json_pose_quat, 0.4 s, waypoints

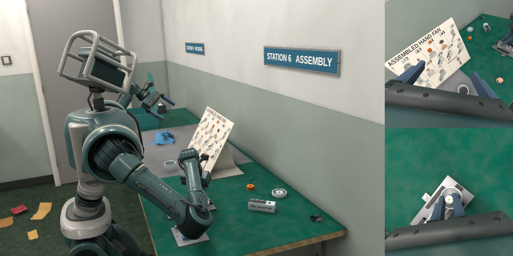R 370 -27 57, 24 30 -92, 78 -63 0, 19. L 350 421 315, 71 -40 -58, -68 -61 -41, 110. Base. Camera 39 -1219 694, 25 93 -28, 96 -28 -7
{"right": {"position": [0.370, -0.027, 0.057], "rotation": [0.087, -0.885, -0.421, -0.178], "gripper": 0.019}, "left": {"position": [0.350, 0.421, 0.315], "rotation": [0.001, -0.771, 0.441, -0.461], "gripper": 0.110}, "base": [0.000, 0.000, 0.000]}

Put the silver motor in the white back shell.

{"right": {"position": [0.372, -0.029, 0.053], "gripper": 0.013}}
